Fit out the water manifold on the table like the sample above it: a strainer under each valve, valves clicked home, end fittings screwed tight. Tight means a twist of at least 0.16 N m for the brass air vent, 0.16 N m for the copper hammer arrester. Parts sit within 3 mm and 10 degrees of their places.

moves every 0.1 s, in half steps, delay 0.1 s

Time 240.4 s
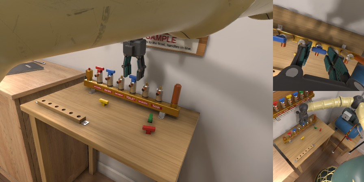C524 R502552417506599511588500453051e545479300

R426510473
R411536472
R409556475498500499509
R418572482499500502500e486534535
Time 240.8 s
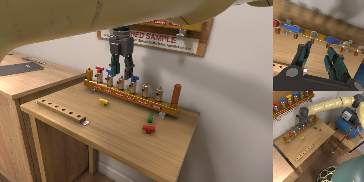C524 R486556411507599512588499453051e543479304

R431580488e490542531
R457576495e491540526
R479562500e494536519
R492542501
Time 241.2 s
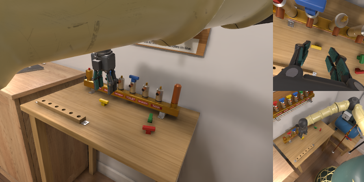C524 R473573409506599511588500453060e541488310

R499520502
R500508500
R498504499
R500502500
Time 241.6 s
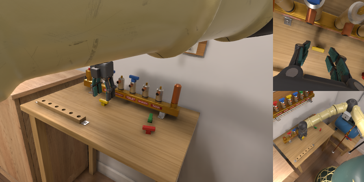C524 R473577409506599511588500453060e540489310

hold
hold
hold
R500508500500498500500
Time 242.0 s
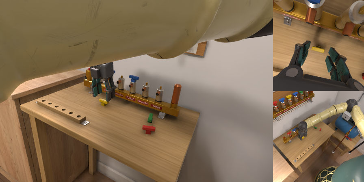C524 R473578409506599511588500453060e540489310

R500518500500496500500
R500528500
R500534500
R500530500
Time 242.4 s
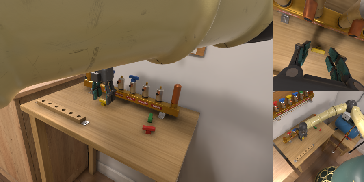C524 R473584409506599511589500454060e540492311

R500520500
R500508500
hold
R500500500500500500476
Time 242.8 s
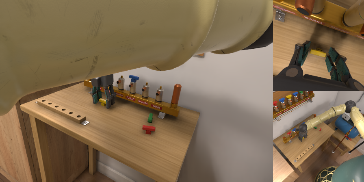C524 R473586409506599511589500454060e540494311

hold
hold
hold
R498498499
R500488500
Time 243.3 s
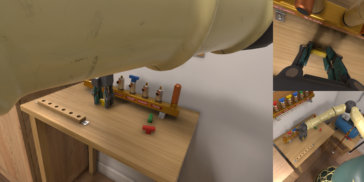C524 R473586409505599511589500454045e540494311

R503474500
R510452495
R518432494
R527414505e508462478
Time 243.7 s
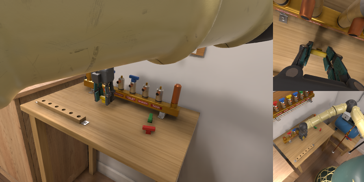C524 R474578408506599511589500454045e542488308

R533406517e504464483
R538406535
R541412548500502500500
R540424555500504500500
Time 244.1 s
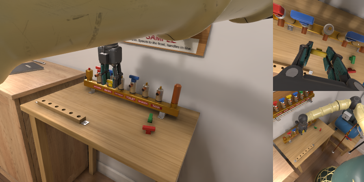C524 R482558413505599511589501454045e541479306

R536442557
R525474545
R514502530
R507514514500500497500
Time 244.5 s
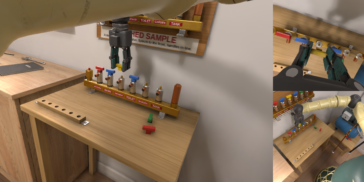C524 R489549425505599511588501453045e538478310

R502510504
R500506500
R498504499
hold
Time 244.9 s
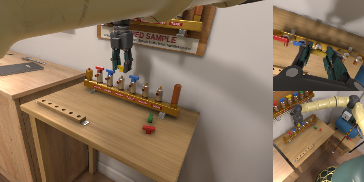C524 R489550425506599510588500453045e537478311

hold
hold
R500500500
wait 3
R499506502500502500500
R499514502
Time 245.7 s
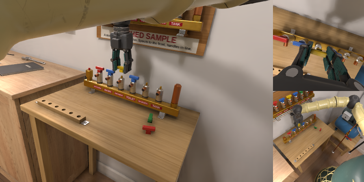C524 R489551425506599510588500453045e537479311

R500520500500502500500
R500524500
R498522499
R500516500
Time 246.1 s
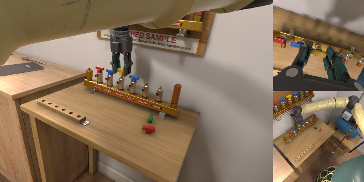C524 R489555425506599510588500452045e538481312

R498510499
hold
hold
R498504499
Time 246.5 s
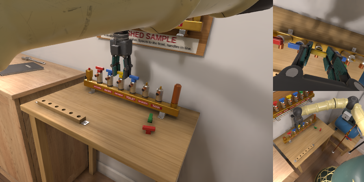C524 R489557425506599511588500452045e538481312

R498508499500500500514
R498506499499500502506
hold
hold
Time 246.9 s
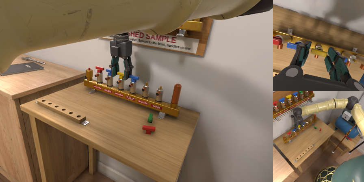C524 R489558425506599510588500452051e538482312

R500498500
R500486500
R500472497
R503464484
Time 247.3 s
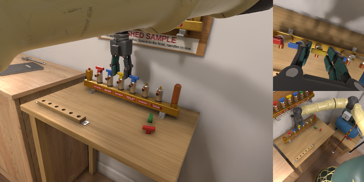C524 R489554425506599510588500452051e538480312

R507466467501502498500
R524482439504518498500e534488445
R542500417507536498500e546488421
R556516403510556495500e544484414
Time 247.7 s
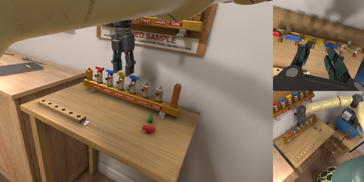C524 R495551413509599513580501440051e545477299

R563528401508574491509e538484419
R565538406508584488500e529486432
R568546411506588487500e520490449
R569558422502586486500e513506472
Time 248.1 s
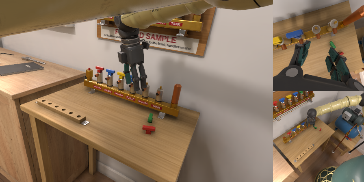C524 R511561389526596508523502403060e552474284

R563564441499578486500e507518495
R549564471498560487500e501524514
R534556495497540492500
R519540503497522495500
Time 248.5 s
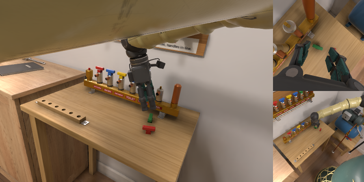C524 R521573384533594495485500401060e553479285

R506524502
R499512502
R497506500
hold
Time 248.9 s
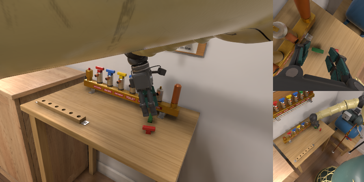C524 R521576384534594493481500402060e552480287

R500500500
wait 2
R500508500
R500518500
R500530500
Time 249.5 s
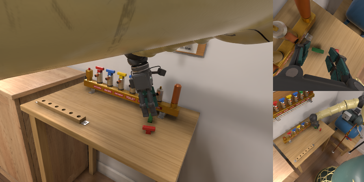C524 R522578384534594493481500402060e552481287

R500536500
R500532500
R500520500500500500476
R498508499
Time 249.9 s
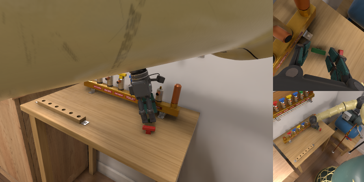C524 R522585384534594493481499402057e552484289

hold
hold
R500498500
R498488499
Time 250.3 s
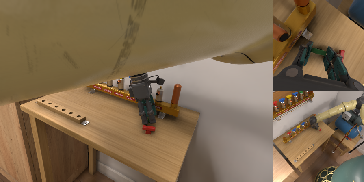C524 R522585384534594493481499402045e552485289

R497474497500496500500
R490456499500482500500e505478478
R485438503500464500500
R485420521500444500500
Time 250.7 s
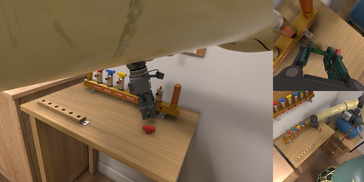C524 R520576384534594499496500400045e553479285

R485410540500428500500
R489408556500418500500e500464476
R495412567500414503500e501478480
R497424571500416503500e500484487
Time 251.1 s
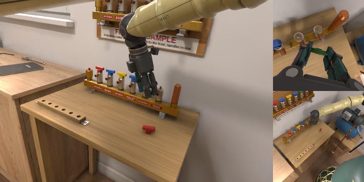C524 R517556395529594518554500416045e552471280

R500438571500424500500e500494497
R499464560501440498500e500510506
R499490547503456500500
R501510527502476501500
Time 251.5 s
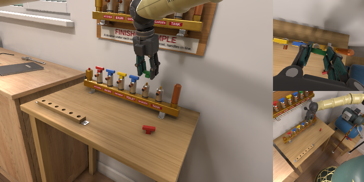C524 R517547409517594530587500452045e552472282

R501514508
R498512499
R498506499501500498500
hold
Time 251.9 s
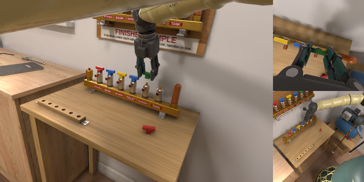C524 R517549409516594530588500453045e552473282

hold
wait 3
R500506500
R500514500
R500520500
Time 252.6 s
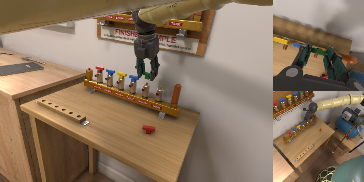C524 R517551409516594530588500453045e552474282

R498524499
R498522499
R500516500
R500510500
